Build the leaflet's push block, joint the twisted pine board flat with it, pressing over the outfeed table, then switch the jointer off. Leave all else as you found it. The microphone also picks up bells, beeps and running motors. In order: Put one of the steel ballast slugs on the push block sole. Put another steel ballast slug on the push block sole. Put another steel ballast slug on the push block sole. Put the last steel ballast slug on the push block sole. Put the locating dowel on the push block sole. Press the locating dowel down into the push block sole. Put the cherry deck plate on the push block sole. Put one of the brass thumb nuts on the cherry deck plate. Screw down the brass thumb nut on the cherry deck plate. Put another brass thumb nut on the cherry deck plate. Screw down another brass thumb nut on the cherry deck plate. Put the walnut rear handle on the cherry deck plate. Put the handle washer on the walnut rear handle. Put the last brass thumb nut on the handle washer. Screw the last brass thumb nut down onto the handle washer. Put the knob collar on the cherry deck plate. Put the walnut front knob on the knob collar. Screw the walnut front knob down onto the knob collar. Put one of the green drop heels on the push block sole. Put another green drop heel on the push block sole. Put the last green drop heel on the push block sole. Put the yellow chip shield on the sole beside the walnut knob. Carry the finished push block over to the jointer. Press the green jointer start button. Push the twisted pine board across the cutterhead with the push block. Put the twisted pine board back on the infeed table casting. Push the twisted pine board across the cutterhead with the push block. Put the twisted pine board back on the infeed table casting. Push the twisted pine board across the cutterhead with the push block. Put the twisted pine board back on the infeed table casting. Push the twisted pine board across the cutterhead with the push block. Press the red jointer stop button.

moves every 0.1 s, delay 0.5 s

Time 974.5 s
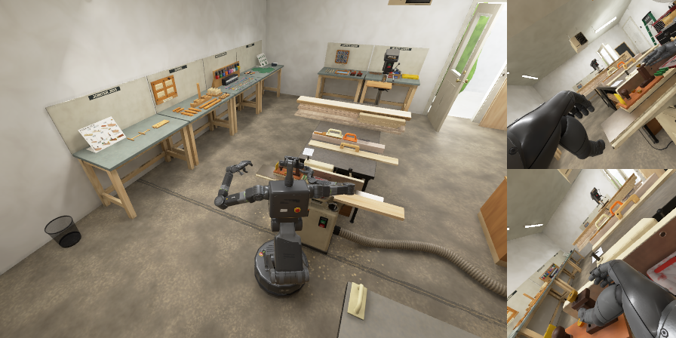C536 R615829698435506576576500565057t515511625i521583626m504583626r487584622l472585609e690813605 L485816684544578544446562444058t515490624i521417625m504417625r487417621l473414609e430828584

hold
hold
hold
hold
hold
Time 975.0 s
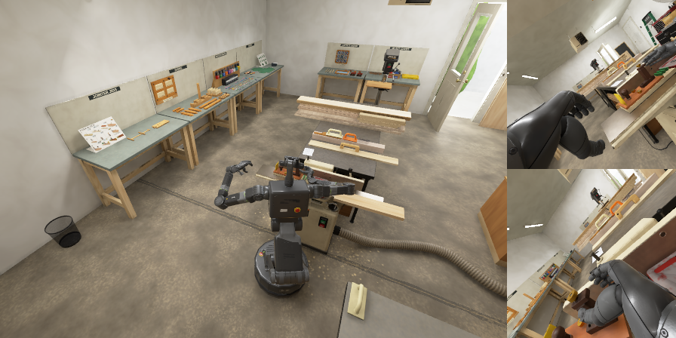C536 R615829698435506576576500565057t515511625i521583626m504583626r487584622l472585609e690813605 L485816684544578544446562444058t515490624i521417625m504417625r487417621l473414609e430828584

hold
hold
hold
hold
hold
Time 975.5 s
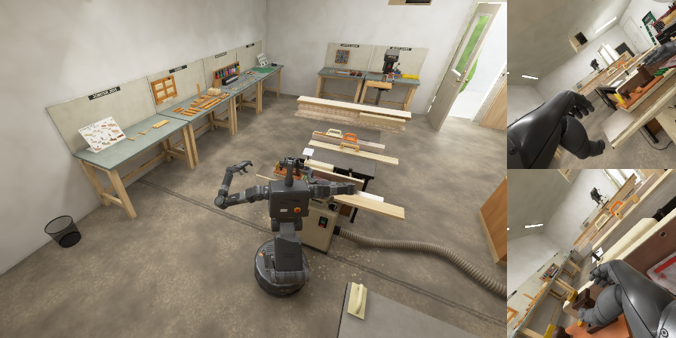C536 R615829698435506576576500565057t515511625i521583626m504583626r487584622l472585609e690813605 L485817684544578544446562444058t515490624i521417625m504417625r487417621l473414609e430828584

hold
hold
hold
hold
hold
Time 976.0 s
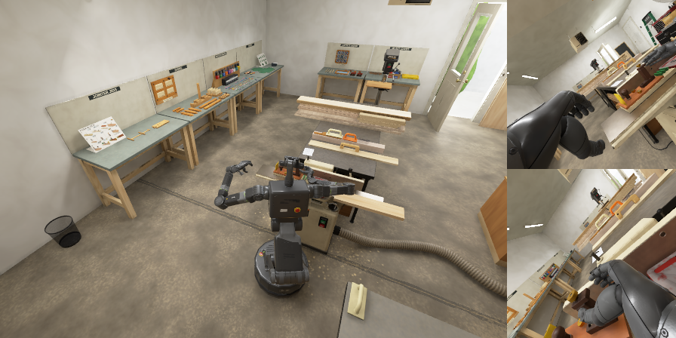C536 R615829698435506576576500565057t515511625i521583626m504583626r487584622l472585609e690813605 L485816684544578544446562444058t515490624i521417625m504417625r487417621l473414609e430828584

hold
hold
hold
hold
hold
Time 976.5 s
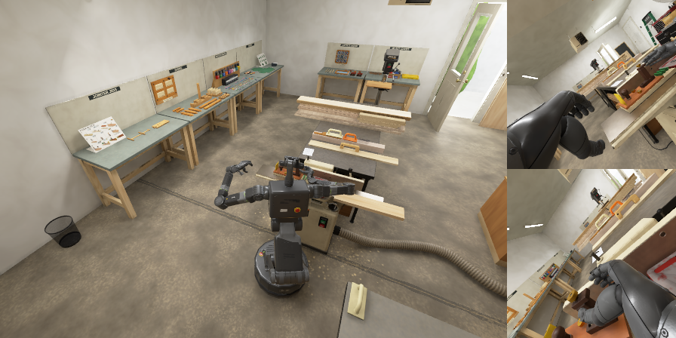C536 R615829698435506576576500565057t515511625i521583626m504583626r488584622l472585609e690813605 L485817684544578544446562444058t515490624i521417625m504417625r487417621l473414609e430828584

hold
hold
hold
hold
hold
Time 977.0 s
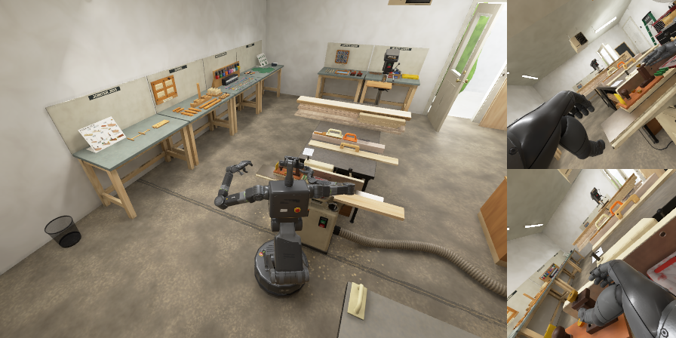C536 R615829698435506576576500565057t515511625i521583626m504583626r487584622l472585609e690813605 L485817684544578544446562444058t515490624i521417625m504417625r487417621l473414609e430828584

hold
hold
hold
hold
hold
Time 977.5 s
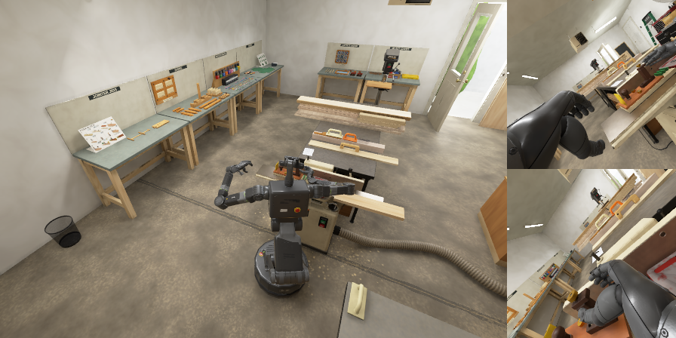C536 R615829698435506576576500565057t515511625i521583626m504583626r487584622l472585609e690813605 L485817684544578544446562444058t515490624i521417625m504417625r487417621l473414609e430828584

hold
hold
hold
hold
hold
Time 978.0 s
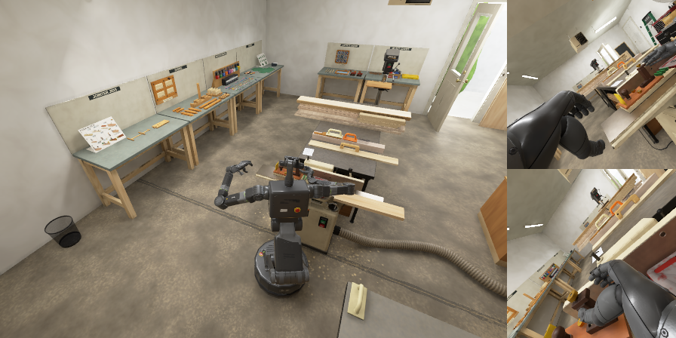C536 R615829698435506576576500565057t515511625i521583626m504583626r487584622l472585609e690813605 L485817684544578544446562444058t515490624i521417625m504417625r487417621l473414609e430828584

hold
R497504503
R493509507
R488515513500500501500
R484518517
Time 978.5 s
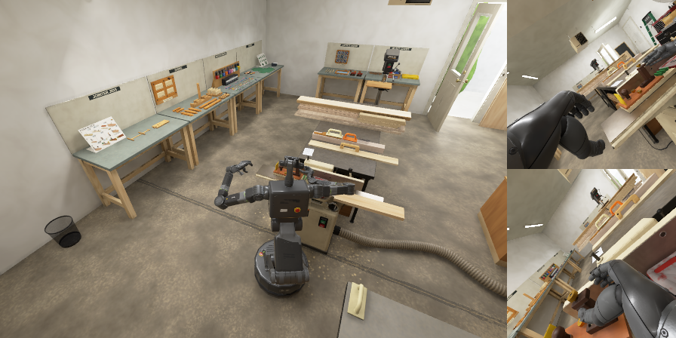C536 R615829698435506576576500565057t515511625i521583626m504583626r488584622l472585609e690813605 L485817684544578544446562444058t515490624i521417625m504417625r487417621l473414609e430828584

R481516520
R481510521t500502500i500498500m500497500r500497500l500497500
R481505522t500507500i500492500m500491500r500492500l500492500
R481504521t500511500i500489500m500488500r500488500l500488500
R483503519t500511500i500488500m500488500r500488500l500488500
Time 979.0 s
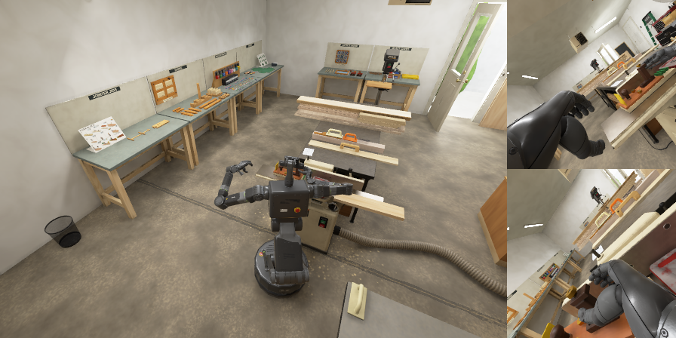C536 R611833702435506576576500565057t515511625i521583626m504583626r487584622l472585609e688816608 L485816684544578544446562444058t515490624i521417625m504417625r487417621l473414609e430828584

R486501516t500511500i500487500m500487500r500487499l500488500
R489500512t500511500i500486500m500487500r500487499l500488500
R493500508t500511500i500493500m500494500r500492500l500495500
R497500504t500505499i500493499m500494499r500495500l500494500
Rt500504498i500496498m500498499r500494500l500493500
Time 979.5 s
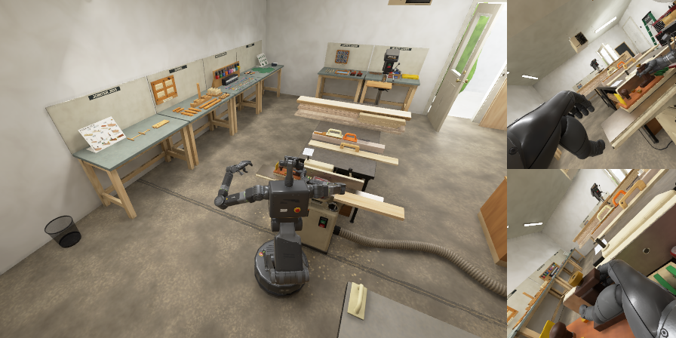C536 R602838713435506576576500565040t515519625i521574626m504573626r487574622l472575609e678824619 L485817684544578544446562444058t515490624i521417625m504417625r487417621l473414609e430828584

Rt502520492i500488495m500494497l500498500
Rt504534483i499481492m500491496l501497499
Rt507544472i499476488m501488494l501496499
Rt506537475l501497499
R503498499500500501500t507536476i499478488m500493497r500497500
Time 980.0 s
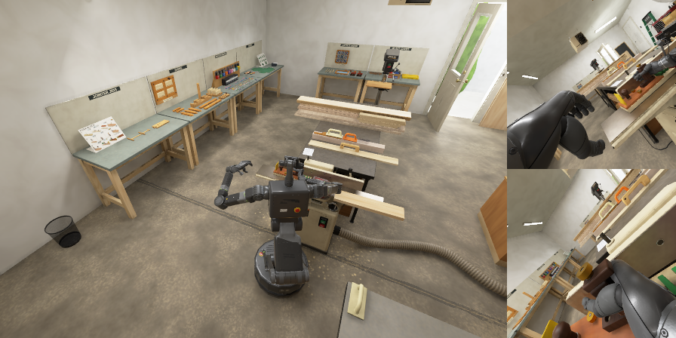C536 R597839718435506576576500565013t515532625i521559626m504559625r487560622l472562609e673827624 L485817684544578544446562444058t515490624i521417625m504417625r487417621l473414609e430828584

R503497499i499477487m500493497l501498500
R504487499502499503500i499476487m500492497r500496500l501498500
R504474499505497504500t508536475i498475487m501492497r500497500
R504456499508495506500m500492496r500497500e509486498
R503443498509495506500t508536474i498474485m500491495r500497500l501498499e510482499
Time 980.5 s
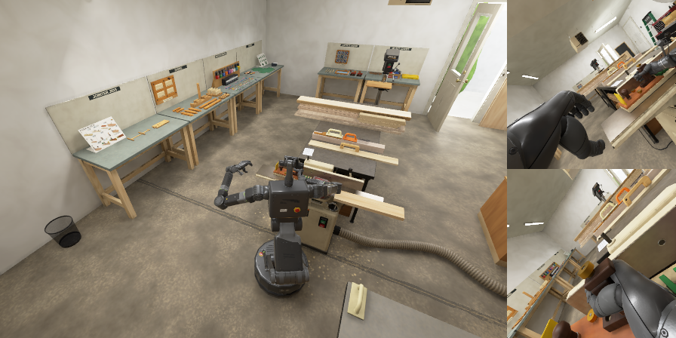C536 R597839718435506576576499565000t515546618i520552623m505550621r487555621l472559609e673827625 L484817684544578544446562444058t515490624i521417625m504417625r487417621l473414609e430828584

R507442495510495505500t508536474i498473485m500490495e512481496
R515450489508496504500t509537474r500498500l501499500e517481489
R528467480505498504500e524482476
R539484470t508538473m499490495e531480463
R547493464i497473484l502499500e534476453
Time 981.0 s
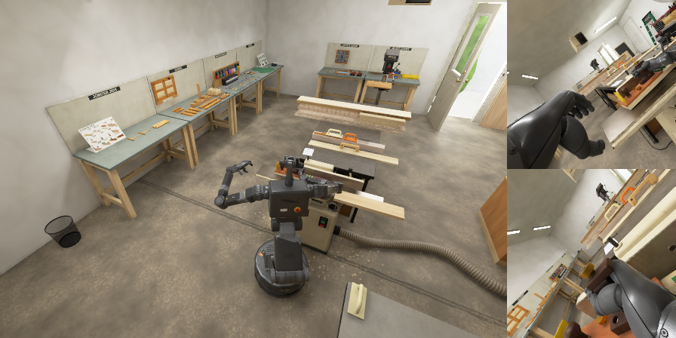C536 R597832718432499573573498568000t515547619i521551624m505549622r487550622l472558609e674825624 L485817685544578544445562444058t515490624i521417625m504417625r487417621l473414609e430828584

R547495463e531471450
R546494464t509539472i497473484m501490494
R545495465i497474485
R545496466
R544496466
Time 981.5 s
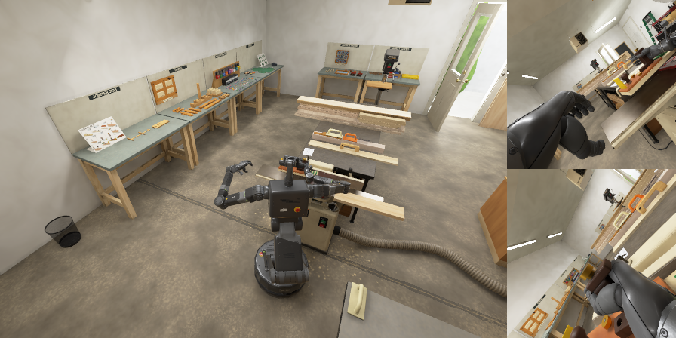C536 R610814709429487569570494571000t515547619i521550624m505548623r487548622l471556609e684817614 L485817685544578544446562444058t515490624i521417625m504417625r487417621l473414609e430828584

R545495465t509539471
R546495464m502491495
R547496464
R548496464t510539471l502500500e493462462
R548496464
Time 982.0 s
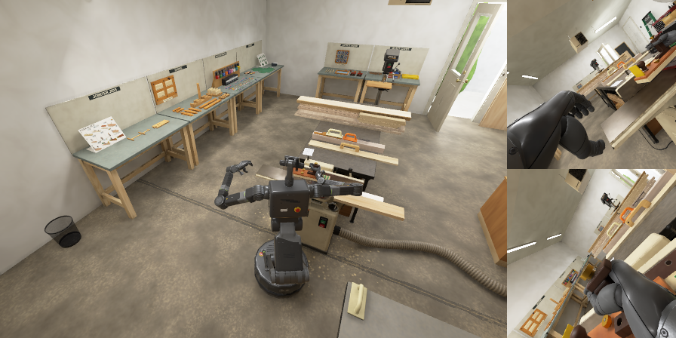C536 R633814691429487569570494571000t514547619i521549624m503546622r487547622l472555609e696800589 L485817684544578544445562444058t515490624i521417625m504417625r487417621l473414609e430828584

R546495465
R544495466
R545496466
R546496465
R547496464
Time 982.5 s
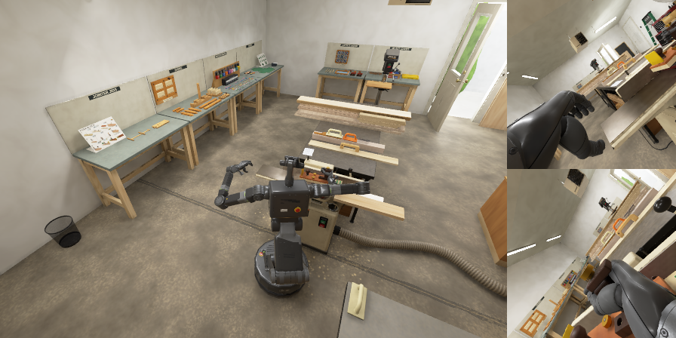C536 R656814673429487569570494571000t513547619i521549624m503546622r487547622l472555609e696779569 L485817684544578544445562444058t515490624i521417625m504417625r487417621l473414609e430828584

R547495464
R546496465
R545496466
R544496467500500501500
R542497471
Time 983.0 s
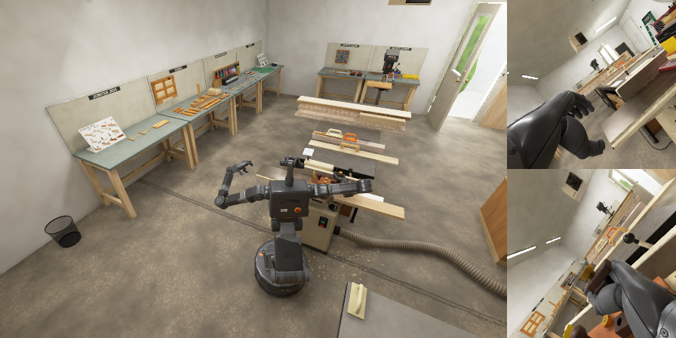C536 R679814655429487569570493571000t513547619i521549624m503546622r487547622l472555609e691766558 L485816684544578544445562444058t515490624i521417625m504417625r487417621l473414609e430828584

R539500476
R538502480
R538503481
R537503482
R535503483t510540470
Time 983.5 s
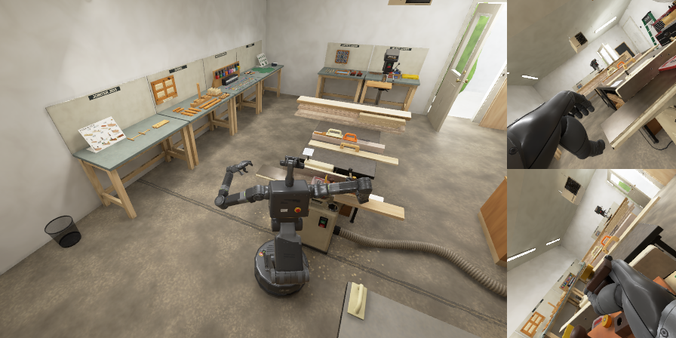C536 R702814637428487569570493571000t513547619i521548624m503546622r487547622l472555609e688762556 L485816684544578544445562444058t515490624i521417625m504417625r487417621l473414609e430828584

R528501486
R520499490
R510497495
Rt511540470
hold
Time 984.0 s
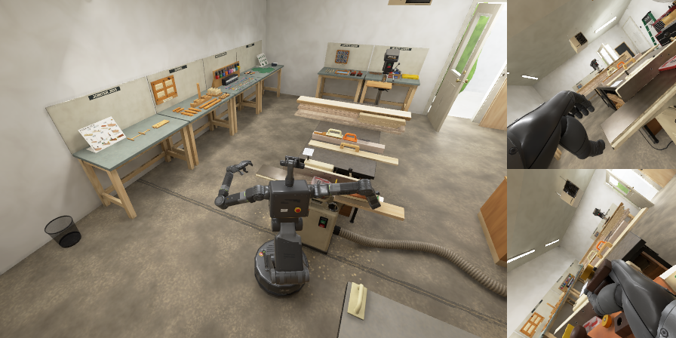C536 R721817626428487568569493572000t513547619i521548624m503546622r487547622l472555609e692768559 L485816684544578544445562444058t515490624i521417625m504417625r487417621l473414609e430828584

hold
R498496501499500502500
hold
hold
Rl501501500
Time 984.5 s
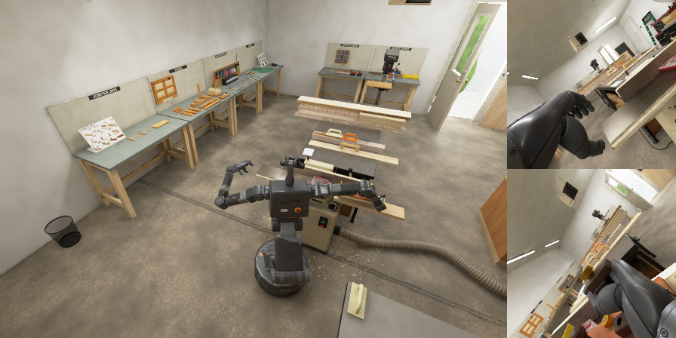C536 R729819623428487568570493571000t513547619i521548624m503546622r487547622l472555609e694774562 L485816684544578544445562444058t515490624i521417625m504417625r487417621l473414609e430828584

hold
hold
Rl502500500
hold
hold
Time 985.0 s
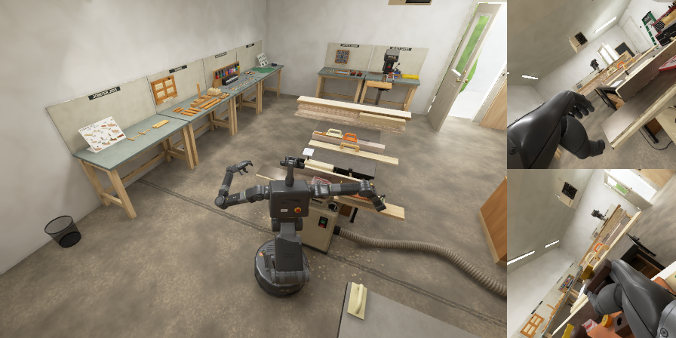C536 R729819623428486569570494572000t513547619i521548624m503546622r487547622l472555609e694774562 L485816684544578544445562444058t515490624i521417625m504417625r487417621l473414609e430828584

hold
hold
hold
hold
Rt511540469
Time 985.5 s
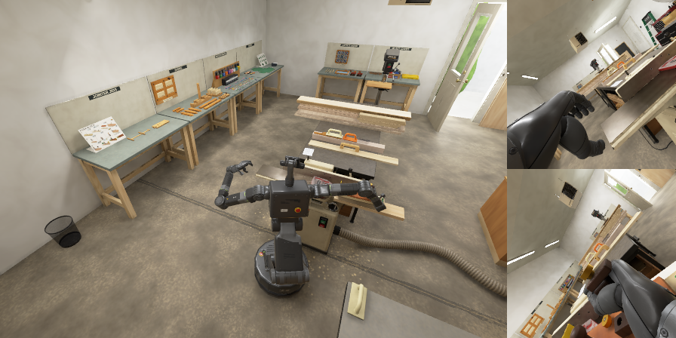C536 R729819623428486569570494571000t513547619i521548624m503546622r487547622l472556609e694774562 L485816684544578544445562444058t515490624i521417625m504417625r487417621l473414609e430828584

hold
hold
hold
hold
hold
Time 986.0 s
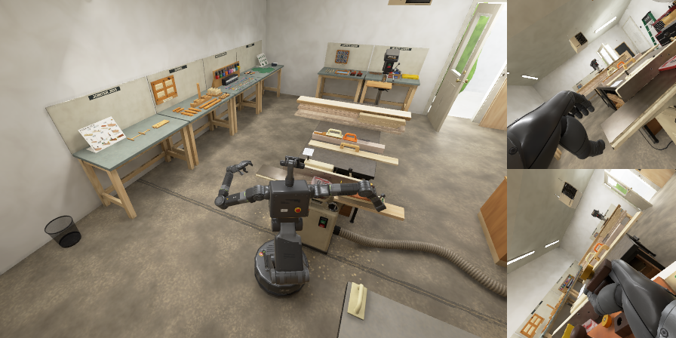C536 R729819623428486569570494571000t513547619i521548624m503546622r487547622l472556609e694774562 L485816684544578544445562444058t515490624i521417625m504417625r487417621l473414609e430828584

hold
hold
Rl502501500
Ri497474484
hold
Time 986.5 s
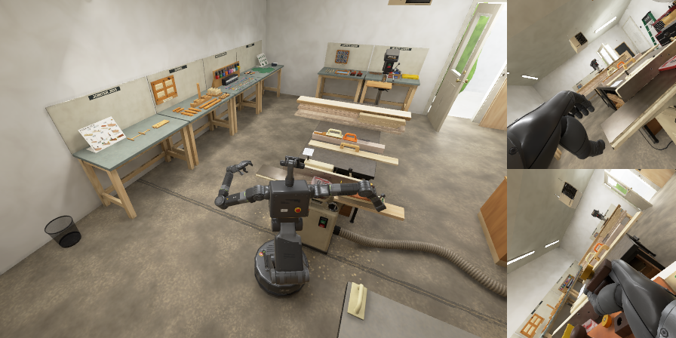C536 R729819623428486569570494571000t513547619i521548624m503546622r487547622l472556609e694774562 L485816684544578544445562444058t515490624i521417625m504417625r487417621l473414609e430828584

hold
hold
Rt512540469
hold
Rl501501500
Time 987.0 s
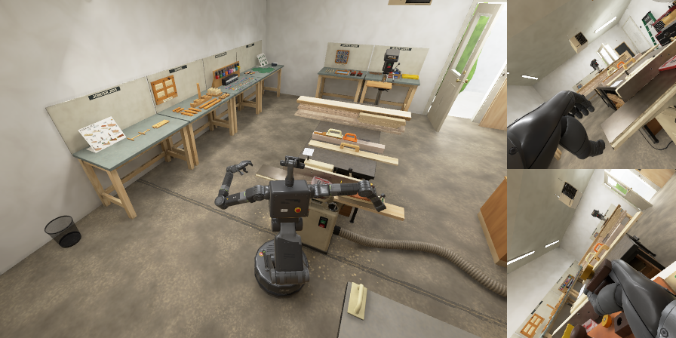C536 R729819623428486569570494571000t513547619i521548624m503546622r487547622l472556609e694774562 L485816684544578544445562444058t515490624i521417625m504417625r487417621l473414609e430828584

hold
hold
hold
Rl502500500
hold
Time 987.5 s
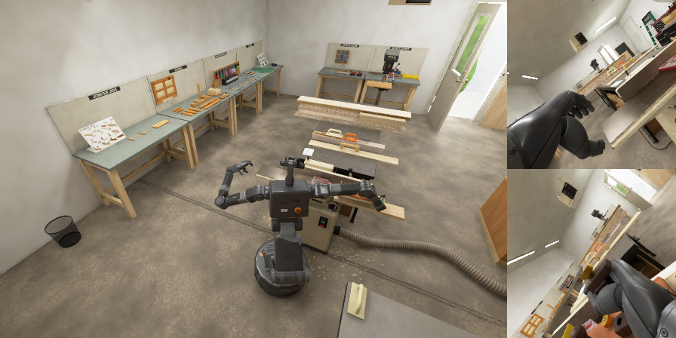C536 R729819623428486569570494571000t514547619i521548624m503546622r487547622l472556609e694774562 L485816684544578544445562444058t515490624i521417625m504417625r487417621l473414609e430828584

hold
hold
hold
Rt512540468
hold
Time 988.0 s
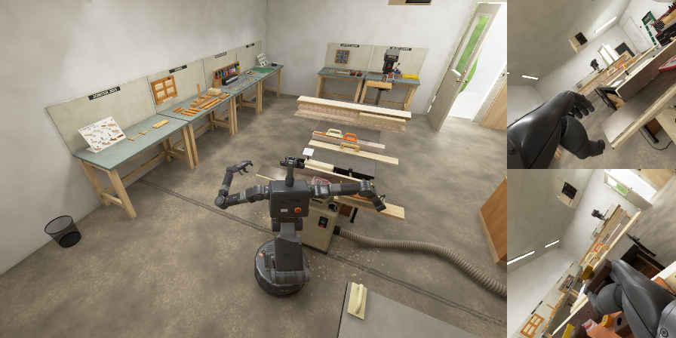C536 R729819623428486569570494571000t514547619i521548624m503546622r487547622l472557609e694774562 L485816684544578544445562444058t515490624i521417625m504417625r487417621l473414609e430828584

hold
hold
hold
hold
hold
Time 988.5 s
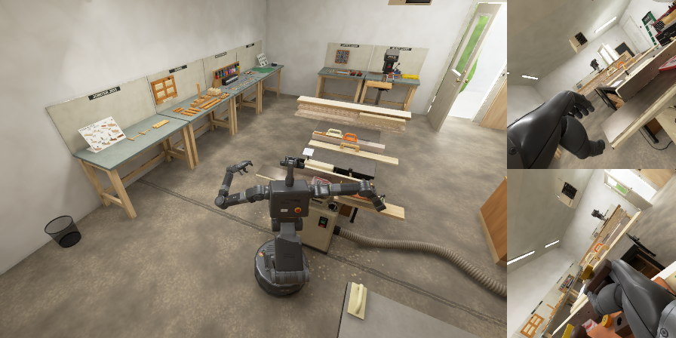C536 R729819623428486569570494571000t514547619i521548624m503546622r487547622l472557609e694774562 L485816684544578544445562444058t515490624i521417625m504417625r487417621l473414609e430828584

hold
hold
hold
hold
hold
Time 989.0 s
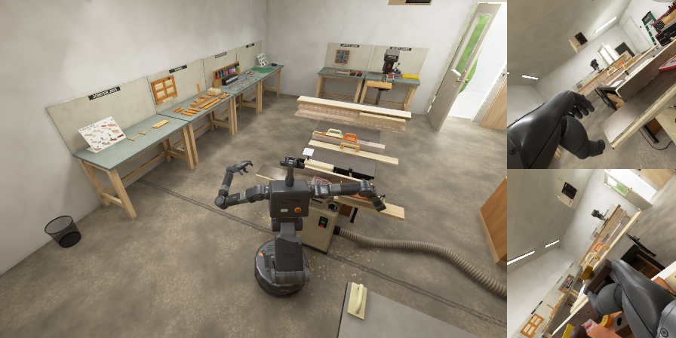C536 R729819623428486569570494571000t514547619i521548624m503546622r487547622l472557609e694774562 L485816684544578544445562444058t515490624i521417625m504417625r487417621l473414609e430828584

hold
hold
hold
hold
hold
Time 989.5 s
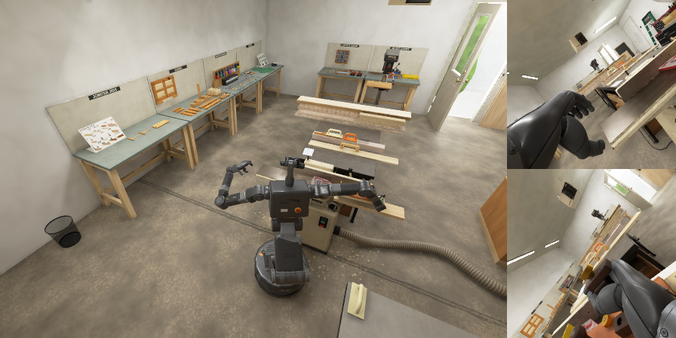C536 R729819623428486569570494571000t514547619i521548624m503546622r487547622l472557609e694774562 L485816684544578544445562444058t515490624i521417625m504417625r487417621l473414609e430828584

hold
hold
hold
hold
hold
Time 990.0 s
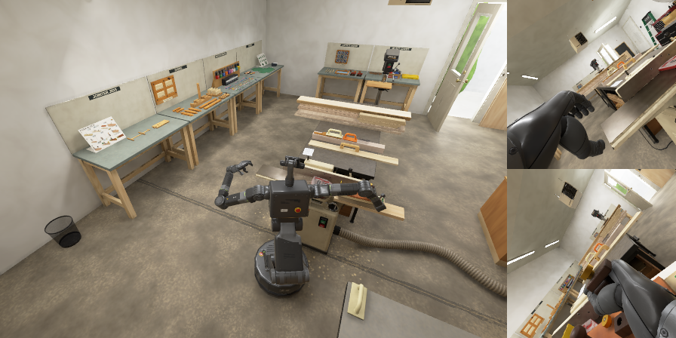C536 R729819623428486569570494571000t514547619i521548624m503546622r487547622l472557609e694774562 L485816684544578544445562444058t515490624i521417625m504417625r487417621l473414609e430828584

hold
Rt512541468
hold
hold
Rl502501500
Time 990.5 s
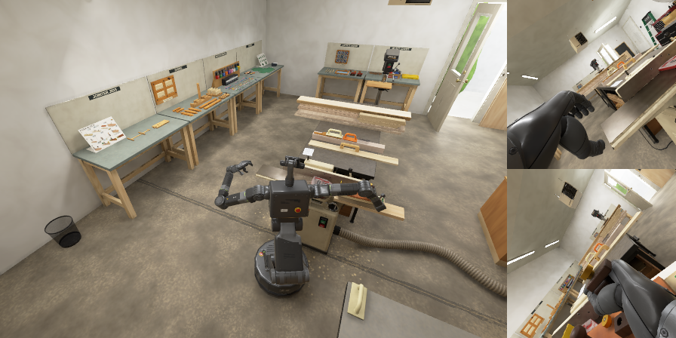C536 R729819623428486569570494571000t514547619i521548624m503546622r487547622l472557609e694774562 L485816684544578544445562444058t515490624i521417625m504417625r487417621l473414609e430828584

hold
hold
hold
hold
hold
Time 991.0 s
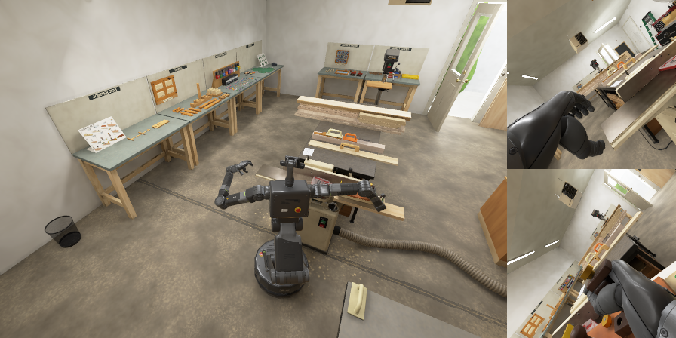C536 R729819623428486569570494571000t514547619i521548624m503546622r487547622l472557609e694774562 L485816684544578544445562444058t515490624i521417625m504417625r487417621l473414609e430828584

hold
Rt513541467
hold
hold
hold
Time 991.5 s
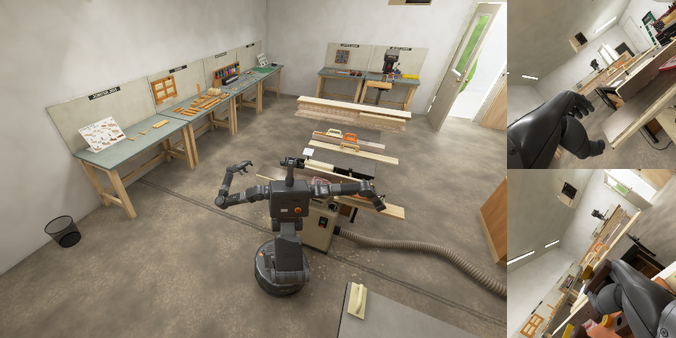C536 R729819623428486569570494571000t514547619i521548624m503546622r487547622l472558609e694774562 L485816684544578544445562444058t515490624i521417625m504417625r487417621l473414609e430828584

hold
hold
hold
hold
hold
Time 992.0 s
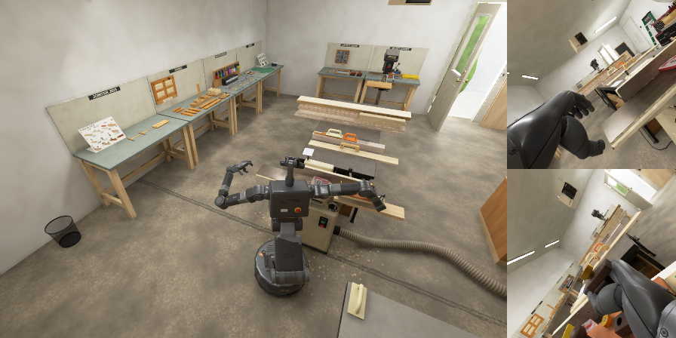C536 R729819623428486569570494571000t514547619i521549624m503546622r487547622l472558609e694774562 L485816684544578544445562444058t515490624i521417625m504417625r487417621l473414609e430828584

hold
hold
hold
hold
hold
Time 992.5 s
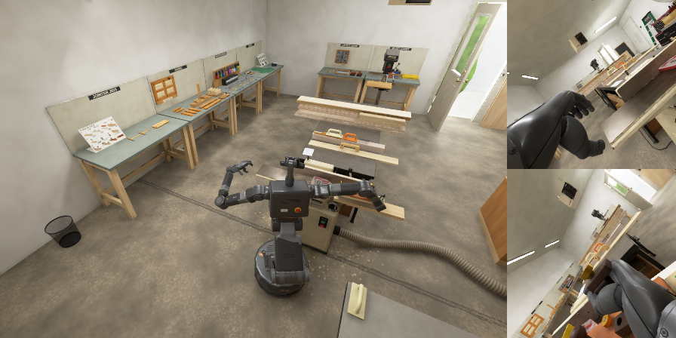C536 R729819623428486569570494571000t514547619i521549624m503546622r487547622l472558609e694774562 L485816684544578544445562444058t515490624i521417625m504417625r487417621l473414609e430828584

hold
hold
hold
hold
Rl502501500
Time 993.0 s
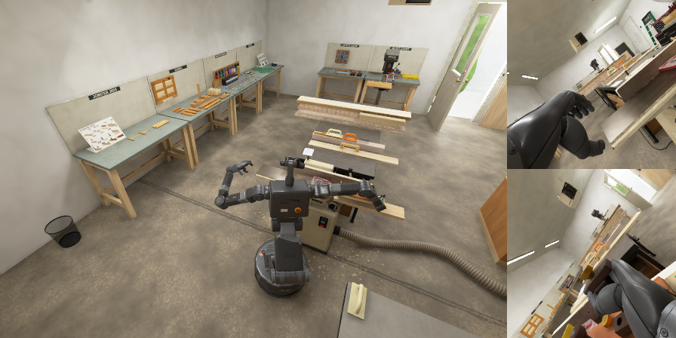C536 R729819623428486569570494571000t514547619i521549624m503546622r487547622l472558609e694774562 L485816684544578544445562444058t515490624i521417625m504417625r487417621l473414609e430828584

hold
hold
Rl501501500
hold
hold
